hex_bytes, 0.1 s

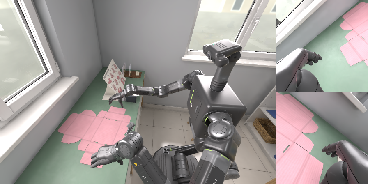R -168 785 826, -11 99 2, -97 -11 22, 96, tips 15 -12 123, 21 106 124, 4 106 125, -13 107 122, -28 104 102. L -116 615 275, -2 100 0, 99 2 -14, 96, tips 15 12 123, 21 -106 124, 4 -106 125, -12 -107 122, -28 -104 102. Base. Camera 1611, 2 61 79, 100 -3 0

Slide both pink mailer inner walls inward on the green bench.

7FC81683180C7FD8000008008008008008008008008008008008008008008008008767678C082780B80D000800800800800800800800800800800800800800800800800800800
